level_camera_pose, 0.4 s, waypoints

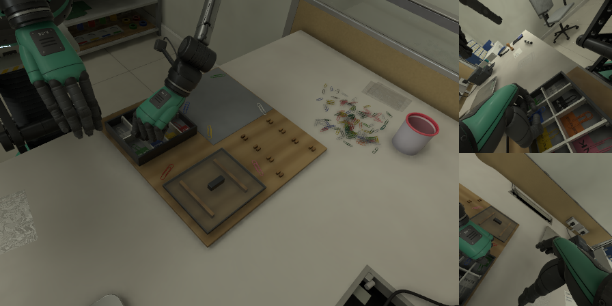R -211 402 426, 0 100 0, 64 0 -77, 96, tips 15 -12 123, 21 106 124, 4 106 125, -13 107 122, -28 104 102. L -110 572 521, -3 100 -2, 72 4 69, 1, tips 18 -34 107, 19 -55 109, 6 -45 63, -10 -43 56, -22 -42 51. Camera 609, 10 75 65, 99 -13 0
R447601356500600500564500423096t500500500i500500500m500500500r500500500l500500500 L473643380497600498572504569001t500500500i500500500m500500500r500500500l500500500

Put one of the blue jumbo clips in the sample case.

R447601357 L475641381497600497572504569007t500506500i499494500m500500502r500501500
